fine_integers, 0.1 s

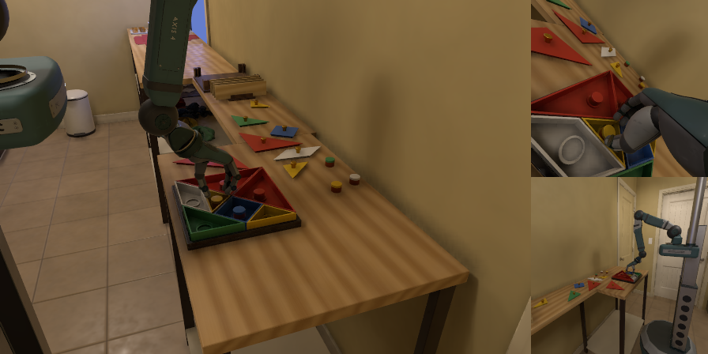R 426 65 57, 0 0 -100, 99 13 0, 31, tips 15 24 125, 22 70 125, 4 70 125. Base. Camera 266 -731 532, 29 83 -48, 94 -34 -1
42609,6502,5703,-20696,-23597,-10,3084,1497,2427,12474,2162,7002,12505,409,7019,12515,0,0,0

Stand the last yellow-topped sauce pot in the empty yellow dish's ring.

45516,6318,6895,-20799,-23507,-8,3073,1477,2425,12473,2158,7011,12503,411,7031,12512,-6,1,4
